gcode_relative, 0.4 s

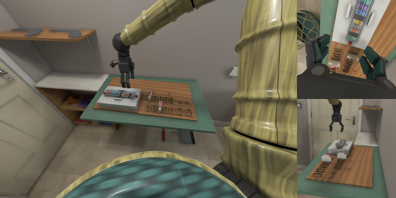R 680 1 238, 0 0 -100, 94 -34 0, 91. Base. Head -12 46. Camera 129 -17 628, 68 -14 -72, -21 -98 0

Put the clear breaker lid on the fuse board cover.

M2
